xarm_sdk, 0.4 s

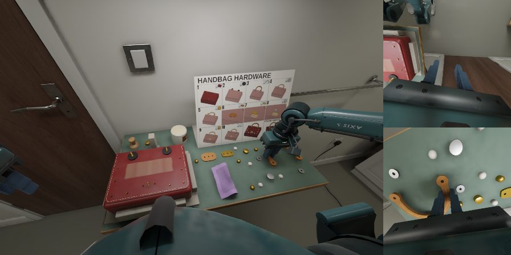R 374 -383 26, 0 0 -100, 8 100 0, 14. L 306 349 173, 1 1 -100, 16 99 1, 39. Base. Head -10 43. Camera 111 -15 482, 72 -13 -68, -18 -98 0
right.set_servo_cartesian([373.7, -382.5, 26.1, -179.8, -0.2, 175.4])
right.set_gripper_position(112)
left.set_servo_cartesian([306.4, 349.4, 172.8, 179.6, 0.3, 170.9])
left.set_gripper_position(298)
base.move(0.0, 0.0, 0.0)
head.move(-10.1, 43.0)

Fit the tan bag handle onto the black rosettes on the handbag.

right.set_servo_cartesian([388.5, -289.5, 58.1, -179.7, -0.3, 175.4])
right.set_gripper_position(0)
left.set_servo_cartesian([306.4, 350.1, 172.6, 179.6, 0.3, 170.9])
base.move(-0.1, 0.0, 0.0)
